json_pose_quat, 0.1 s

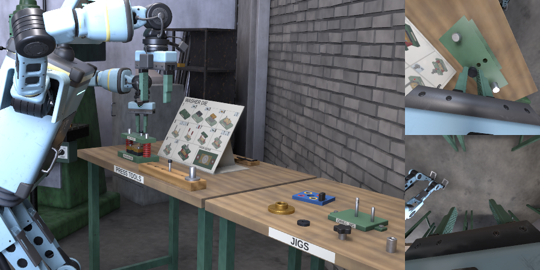R 429 -454 369, 0 -1 -100, 73 -68 1, 74. L 343 488 130, 0 -1 -100, -96 27 0, 21. Base. Camera 470 -1898 514, 6 98 -17, 100 -6 2
{"right": {"position": [0.429, -0.454, 0.369], "rotation": [0.004, 0.917, 0.398, -0.001], "gripper": 0.074}, "left": {"position": [0.343, 0.488, 0.130], "rotation": [0.002, 0.604, -0.797, 0.003], "gripper": 0.021}, "base": [0.000, 0.000, 0.000]}

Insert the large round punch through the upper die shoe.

{"right": {"position": [0.429, -0.455, 0.369]}, "left": {"position": [0.343, 0.488, 0.125], "gripper": 0.000}}
